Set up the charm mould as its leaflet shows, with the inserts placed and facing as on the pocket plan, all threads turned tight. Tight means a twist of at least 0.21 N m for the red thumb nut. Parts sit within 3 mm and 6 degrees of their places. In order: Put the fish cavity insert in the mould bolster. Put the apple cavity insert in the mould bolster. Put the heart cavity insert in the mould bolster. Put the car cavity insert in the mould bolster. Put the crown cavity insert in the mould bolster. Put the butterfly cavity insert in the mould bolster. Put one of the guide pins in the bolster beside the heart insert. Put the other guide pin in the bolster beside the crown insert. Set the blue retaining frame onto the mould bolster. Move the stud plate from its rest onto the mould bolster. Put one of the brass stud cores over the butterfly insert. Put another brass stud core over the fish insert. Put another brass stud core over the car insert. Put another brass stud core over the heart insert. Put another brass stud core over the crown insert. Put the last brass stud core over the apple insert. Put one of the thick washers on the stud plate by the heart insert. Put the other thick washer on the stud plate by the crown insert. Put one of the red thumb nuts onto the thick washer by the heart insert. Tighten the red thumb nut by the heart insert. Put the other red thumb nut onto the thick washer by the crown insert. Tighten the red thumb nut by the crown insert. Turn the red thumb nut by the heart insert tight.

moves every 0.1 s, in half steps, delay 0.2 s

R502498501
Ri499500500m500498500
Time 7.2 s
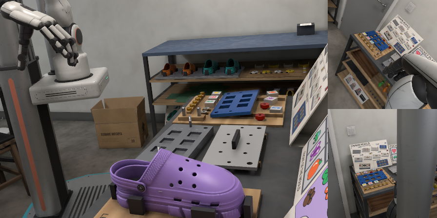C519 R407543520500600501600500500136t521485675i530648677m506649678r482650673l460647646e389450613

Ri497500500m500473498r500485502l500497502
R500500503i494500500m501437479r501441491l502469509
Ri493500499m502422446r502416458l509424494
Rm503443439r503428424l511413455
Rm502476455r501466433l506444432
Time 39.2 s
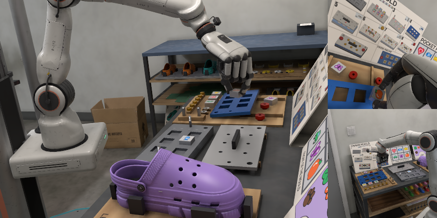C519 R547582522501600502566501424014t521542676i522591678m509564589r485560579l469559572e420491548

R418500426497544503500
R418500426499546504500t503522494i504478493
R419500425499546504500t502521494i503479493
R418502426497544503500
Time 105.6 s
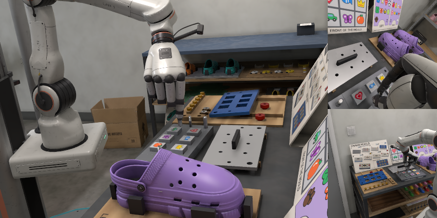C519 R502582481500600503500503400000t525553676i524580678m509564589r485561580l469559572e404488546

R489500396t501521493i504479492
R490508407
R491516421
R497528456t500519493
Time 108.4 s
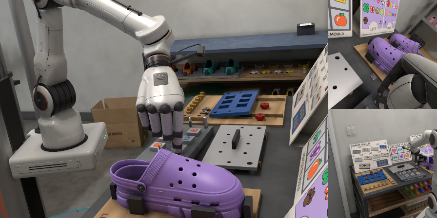C519 R499591447500600498500498400000t521553676i523580678m509564589r485561580l469559572e414491537

Rt502511497i501489496
Ri502489496
Rt501506498i501495498
Rt500500499i500499500
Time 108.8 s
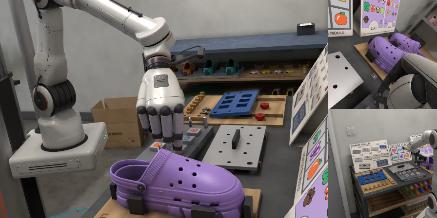C519 R499592447500600498500498400000t521552676i523579677m509564589r485561580l469559572e414491537

Rt500499500i500501500
Rt500498500i500501500
Rt500498500i499502500
Rt500498500i499503500
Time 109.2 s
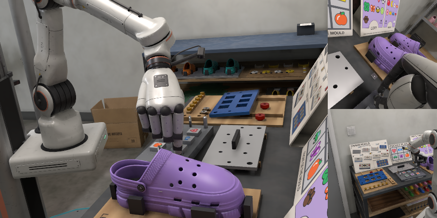C519 R499592447500600498500498400001t521550676i523581678m509564589r485561580l469559572e414491537

Rt501492500i499509500m500497504r500497504l501498503
Rt501487500i499515500m500499505r501496505l501497505
Rt500488500m500498511r500497510l501497508
Ri499508500m499501507r500499507
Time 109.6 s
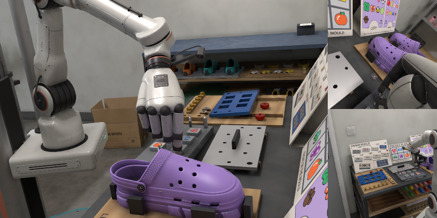C519 R499592447500600498499498400005t521547676i522584678m509564590r485561580l469559573e414491537

Rm499500504r500500506l500500504
Ri500501500m500500503r500500503l500500502
R499494502m500500503r500500503l500500502
R499484502m500500503r500500503l501500502
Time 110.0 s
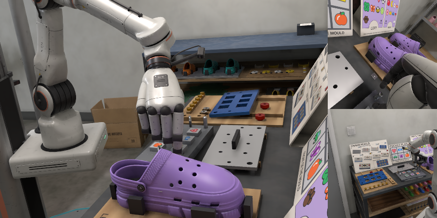C519 R499592447500600498499498400023t521535676i521598678m509562599r486557591l469556581e414491537

R499474502m500500503l501500502
R499472502m500500503
R499478502m500500503
hold
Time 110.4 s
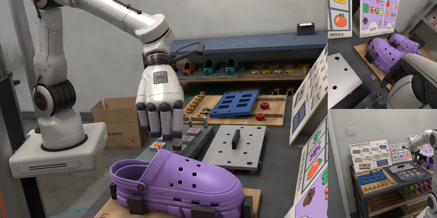C519 R499589448500600498499498400024t521535676i522599678m509562602r486557594l470556583e414490537

hold
hold
R504490508500496500500t501493500i500506500
R511482522500492500500t501487500i500512500
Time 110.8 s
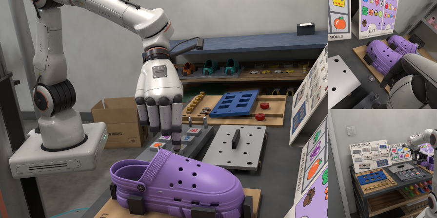C519 R499587448500600498499498400024t521535676i522599678m509562605r486557594l470556584e413490538

R525486546498486499500t500483500i499516500
R537496569498478499500t500482500i500517500
R548498584498472499500i500512500
R554498592498468499500
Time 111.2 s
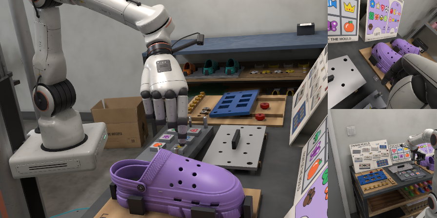C519 R503585454501600498508498400045t521521676i521612678m509562605r486557594l470556584e411490540

R557498595498466499500
R556500596501466498500
R557500595501466498500
R557500595501466498500
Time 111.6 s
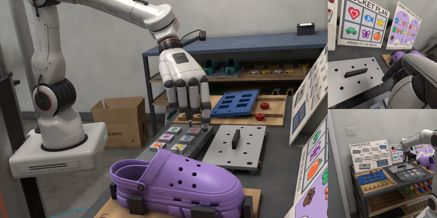C519 R515584474501600496531495405059t521511676i521622678m509562605r486557594l470556584e408489544

R558500598501466498500
R556498596500466497500
R557498595500466497500
R557498595501466498500
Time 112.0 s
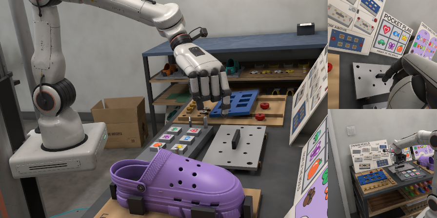C519 R528585495502600495554495416059t521511676i521622678m509562605r486557594l470556584e409489546

R557500595503468497500
R557498595501468496500
R558498598500466497500
R557498595501466498500
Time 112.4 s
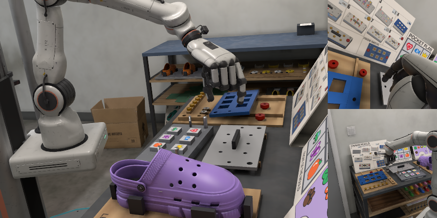C519 R543584518505600495575493434059t521511676i521622678m509562605r486557594l470556584e414490548

R557500595501466498500
R557500592501466496500
R547506579501470496500
R536514560503478497500
